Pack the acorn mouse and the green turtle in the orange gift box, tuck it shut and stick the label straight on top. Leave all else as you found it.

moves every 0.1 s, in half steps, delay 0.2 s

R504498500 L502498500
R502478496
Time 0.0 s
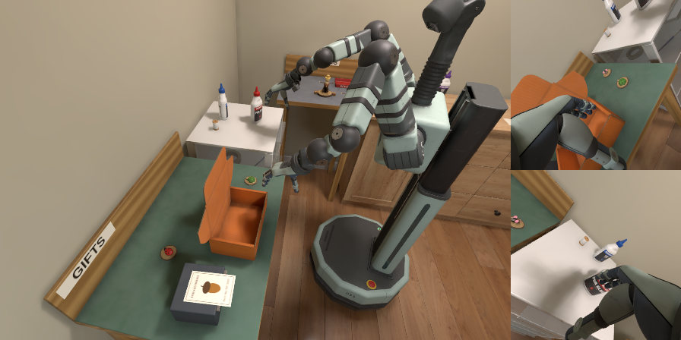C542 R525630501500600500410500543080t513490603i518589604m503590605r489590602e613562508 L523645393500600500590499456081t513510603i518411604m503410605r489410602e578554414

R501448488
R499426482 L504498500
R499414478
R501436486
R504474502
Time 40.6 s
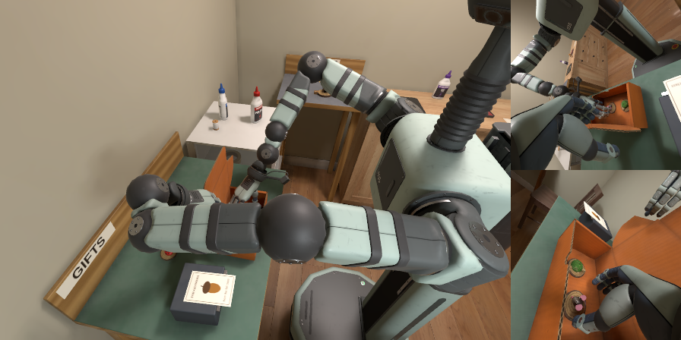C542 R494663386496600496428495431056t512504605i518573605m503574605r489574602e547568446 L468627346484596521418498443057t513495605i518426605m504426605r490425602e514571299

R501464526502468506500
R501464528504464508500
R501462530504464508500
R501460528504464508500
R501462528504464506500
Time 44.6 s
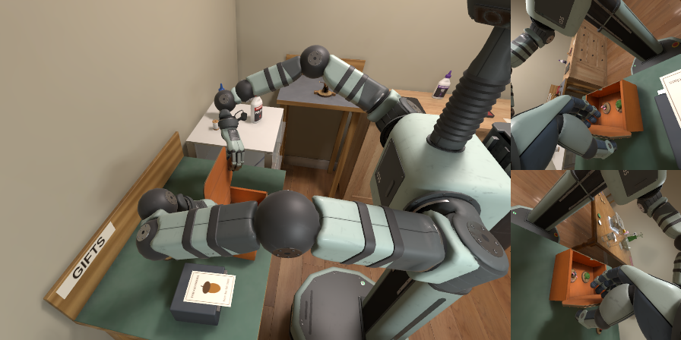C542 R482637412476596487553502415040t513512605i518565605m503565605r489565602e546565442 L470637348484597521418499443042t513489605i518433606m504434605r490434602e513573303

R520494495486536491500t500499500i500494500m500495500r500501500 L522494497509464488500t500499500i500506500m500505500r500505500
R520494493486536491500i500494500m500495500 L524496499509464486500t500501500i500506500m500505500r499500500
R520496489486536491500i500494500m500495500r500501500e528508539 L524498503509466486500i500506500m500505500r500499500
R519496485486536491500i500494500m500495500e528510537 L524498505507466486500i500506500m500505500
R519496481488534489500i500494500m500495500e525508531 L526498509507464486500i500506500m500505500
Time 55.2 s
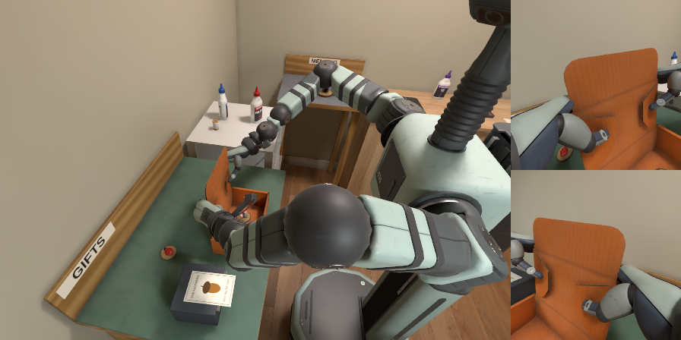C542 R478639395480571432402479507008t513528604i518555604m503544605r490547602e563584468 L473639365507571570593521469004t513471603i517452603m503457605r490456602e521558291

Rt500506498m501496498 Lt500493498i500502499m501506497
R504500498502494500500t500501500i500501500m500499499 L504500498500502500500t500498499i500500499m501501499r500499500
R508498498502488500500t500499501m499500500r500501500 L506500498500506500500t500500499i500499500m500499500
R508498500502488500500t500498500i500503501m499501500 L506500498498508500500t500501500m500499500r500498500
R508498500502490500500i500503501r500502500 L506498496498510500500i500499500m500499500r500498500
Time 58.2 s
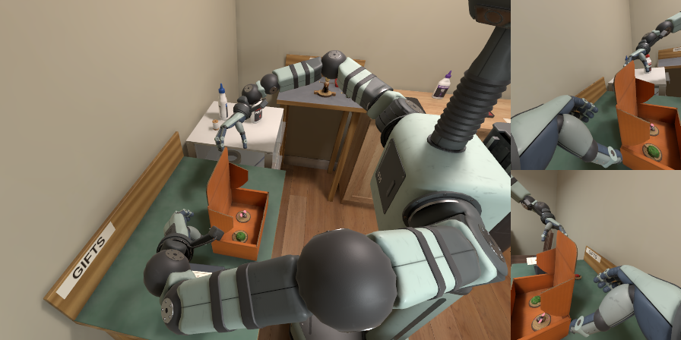C542 R483627421513577438410482459068t513499604i518580605m503579605r490580602e569577470 L468626339536577552568516428068t512501604i518420605m503421605r489420603e523561278

hold
L502498500
L500500500
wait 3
B495500503
B484498510
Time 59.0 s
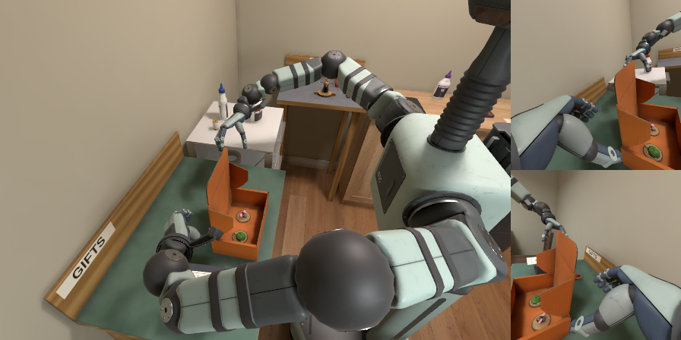C542 R483627421513578438410482459068t513499604i518580605m503579605r490580602e569577470 L468627339536577552568516428068t512501604i518420605m503421605r489420603e523561278

B469496519
B456494527
B447492531
B443492533
B446492532
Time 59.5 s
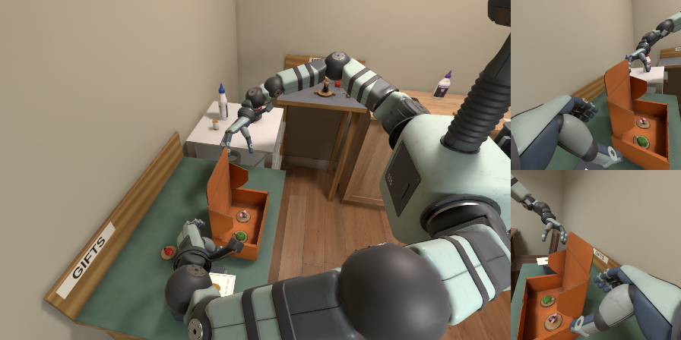C542 R491627413516577439413483455068t513499604i518580605m503579605r490580602e575577468 L479627331534577554571516432068t512501604i518420605m503421605r489420603e539560273

R494504502500500498500 B454493529
B466495522
B481498512
hold
hold
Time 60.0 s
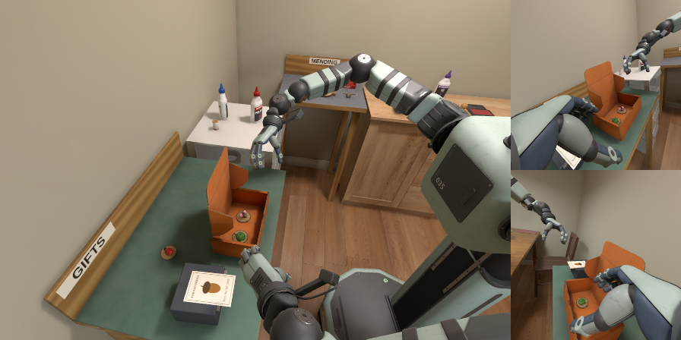C542 R513626399523578441418483445068t513499604i518580605m503579605r490580602e588577461 L511626316527578557578517440068t512501604i518420605m503421605r489420603e575561264

hold
R506498500
hold
hold
L504498500
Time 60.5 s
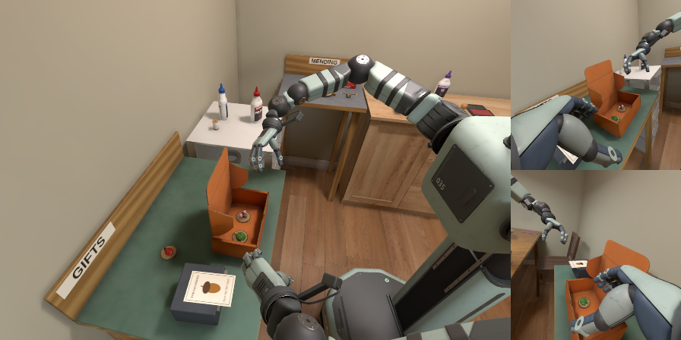C542 R513627398524577441418483445068t513499604i518580605m503579605r490580602e589577461 L511627315527577557579516440068t512501604i518420605m503421605r489420603e576561264

hold
hold
hold
R494482496508512504500t500503500i500498500m500497500r500498500 L503510520502494502500t500496500i500504500m500503500r500502500
R482468491514522509500t500505500i500496500m500495500r500496500 L500522542504488502500t500492500i500508500m500507500r500505500
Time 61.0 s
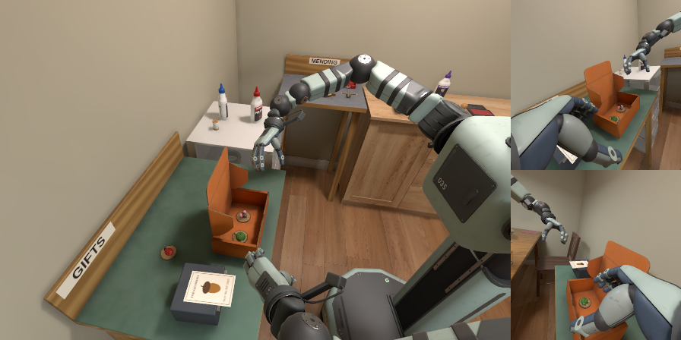C542 R514627398523578441418483445068t513499604i518580605m503579605r490580602e589577461 L512627315527577557579516440068t512501604i518420605m503421605r489420603e577561264

R477462487518526511500t500505500i500496500m500495500r500496500 L500524546504488502500t500490500i500510500m500510500r500508500
R475462487520528511500t500504500i500496500m500496500r500496500 L498522540502490502500t500489500i500510500m500511500r500510500
R473460487519530513500t500503500i500499500m500499500 L496522538502490502500t500489500i500511500m500511500r500511500
R475462487517530513500t500509500i500496500m500497500 L498522538502490502500t500489500i500511500m500511500r500511500
R475464487518528511500t500501500i500498500m500499500 L500520538504490502500t500497500i500502500m500501500
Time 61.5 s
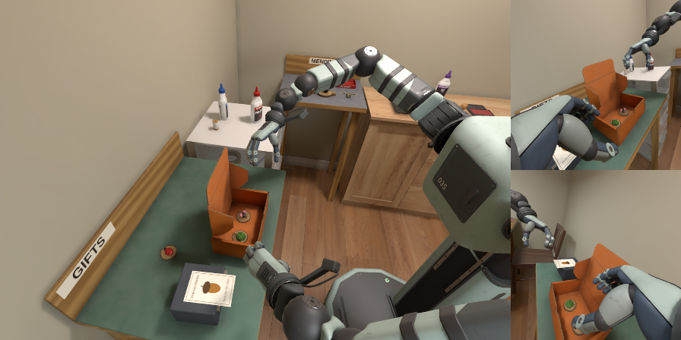C542 R508620396508585448411483459058t513504604i518575605m503574605r490575602e591569460 L511631324521577561583519447048t513491604i518431605m503431605r490428603e575561268

R473464487518528511500i500499500 L500520538504490502500t500502500i500500501m500500501r500501499
R471466487520528511500m500501500 L498520538502490502500t500501500i500502500m500502500r500502499
R469470487520528511500 L498520538502490502500t500496500m500504500r500503500
R466474489518528511500t500499500 L498520536504490502500r500503500
R464478488517528513500 L498522538504490502500t500495499i500504499
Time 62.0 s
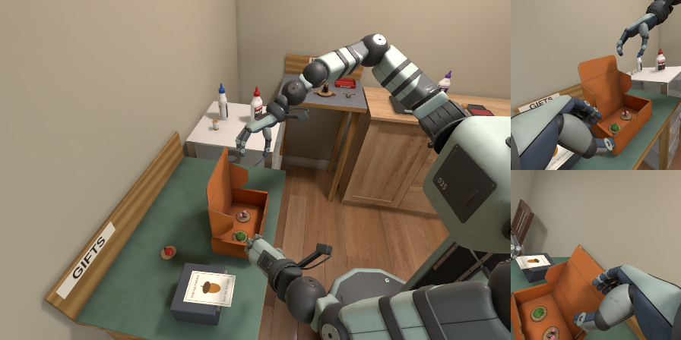C542 R499611393486592464404478480053t513507605i517573605m503573605r490574602e589559452 L509637335514575564587521456034t513485604i518438606m503438606r490438602e571563273

R460482488519528513500 L498520538502490502500t501489498i500507499m500504499
R458484488520530511500 L498520538502490500500t500499500i500499500m500501500
R456486490518530511500 L498520536504490500500i500497501m500499500
R454490490518528511500 L500520538504490502500
R452494490520528511500 L500520538502490502500m500499500
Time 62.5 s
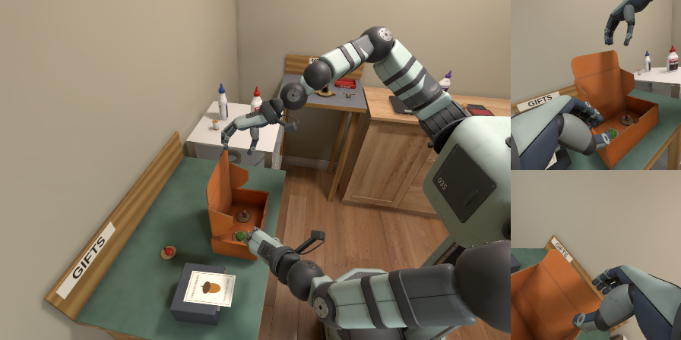C542 R488605391469594486405469502054t513506605i517573605m503573605r490574602e583551435 L508643345507574567590523464019t513476603i518445605m503443605r490441602e567566279

R456496492518524511500 L498520538502490502500
R474498495510514506500 L498520538504490502500
L498522540504490502500
L500522546502488502500
L500522550502488502500
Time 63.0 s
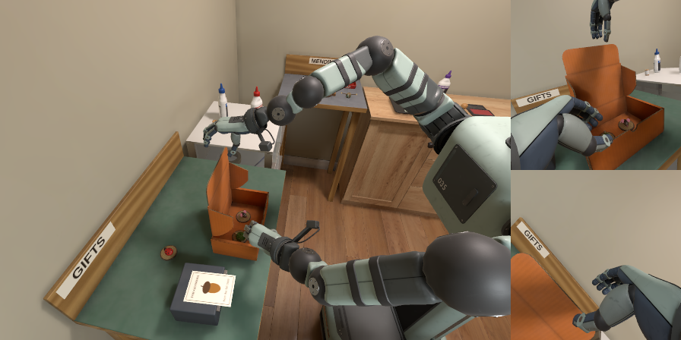C542 R476604388461592507410460517054t513506605i517573605m503573605r490574602e576552415 L506649355500572570593526474025t513479604i518441606m503441605r490441602e564571285

L499516532502492502500
hold
hold
hold
hold
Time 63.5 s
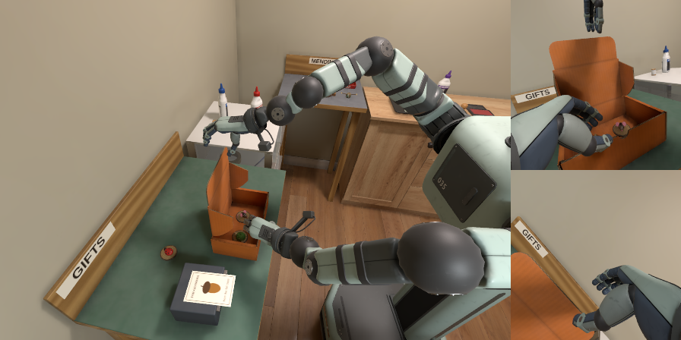C542 R476604389460592507410460517054t513506605i517573605m503573605r490574602e576552415 L505654364494570571594527482025t513479604i518441606m503441605r490441602e561576292

hold
hold
R504498502
hold
hold
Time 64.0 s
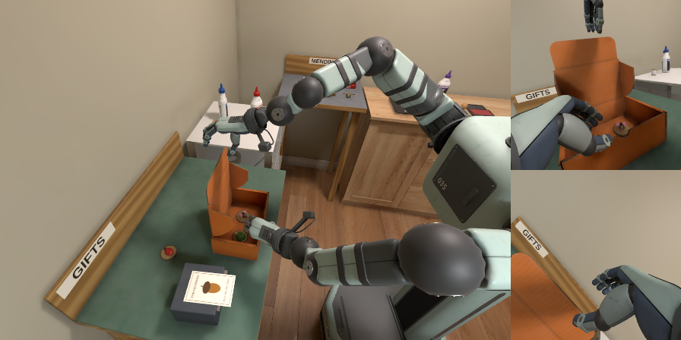C542 R476604389460592507410460517054t513506605i517573605m503573605r490574602e576552415 L505654364494570571594527481025t513479604i518441606m503441605r490441602e561576291

hold
R502514500502502504500 L504510500t500497500i500505500m500503500r500503500
R500530502502502508500e486522505 L504522500t500496500i500506500m500505500r500505500
R498546502501500512500 L504532500t500496500i500506499m500505500
R498554504501500514500 L502536500t500496500i500507499m500505500r500505500
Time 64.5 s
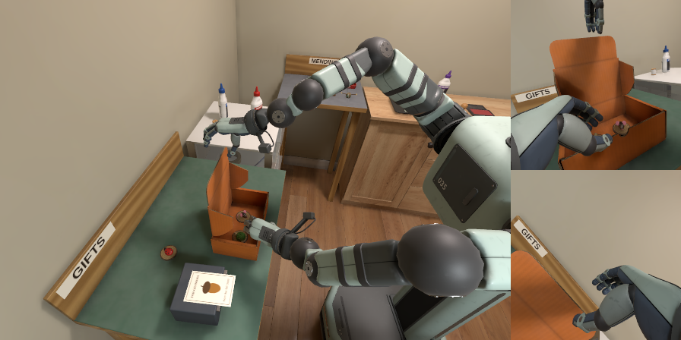C542 R476606389459591509411458518054t513506605i517573605m503573605r490574602e575553415 L506656364494570571594527481022t513478604i518444606m503443605r490443602e561576292

R500560504503500514500 L504534500t500497500i500505500m500505500r500505500
R500556502503500514500 L504526498t500497500i500504500m500505500r500505500
R500546500503500512500 L504514498t500496500i500504500m500505500r500505500
R498536500501500512500 Lt500496500i500505500m500505500r500505500
R494520504501500512500 Lt500496500i500505500m500505500r500505500
